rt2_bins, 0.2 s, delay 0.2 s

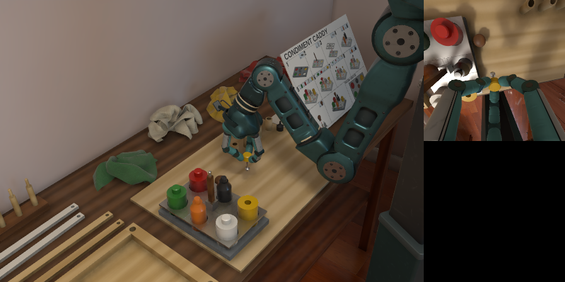R 316 213 160, 5 -13 -99, -20 -97 12, 16, tips 0 -16 150, 15 9 151, -14 8 151. Base. Camera -532 614 887, 76 -28 -59, -37 -93 -5

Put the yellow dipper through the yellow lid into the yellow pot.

0 102 139 125 127 129 128 225 128 128 128 127 129 128 128 128 128 128 128 128
